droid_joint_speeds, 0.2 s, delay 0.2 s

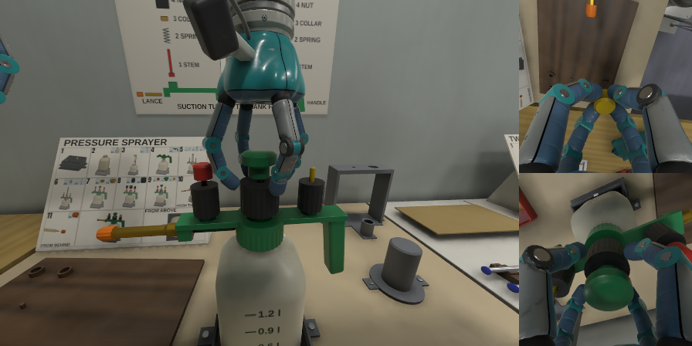R joints 100 31 -76 104 -78 86 -112, 364 -13 261, -1 0 -100, 90 43 -1, 52, tips 0 -33 124, 32 0 123, 0 33 123, -32 0 123. L joints 99 76 -69 131 -65 91 -47, 319 230 331, -1 0 -100, -57 -82 0, 14, tips 0 12 123, 13 0 122, 0 -15 123, -14 0 122. Torso joints 434. Base. Head -2 17. Camera 170 -4 322, 95 -4 -30, -4 -100 0

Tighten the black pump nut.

[0.09, 0.02, -0.08, -0.02, 0.09, -0.06, -0.05, 0.59, 0.000, 0.000, 0.000, 0.000, 0.000, 0.000, 0.000, 0.000, 0.000, 0.000, 0.000, 0.000, 0.02, 0.01, 0.01, -0.01, 0.02, 0.02, -0.01, 1.00, 0.000, 0.000, 0.000, 0.000, 0.000, 0.000, 0.000, 0.000, 0.000, 0.000, 0.000, 0.000, -0.009, 0.000, 0.000, 0.00, 0.00, 0.00]
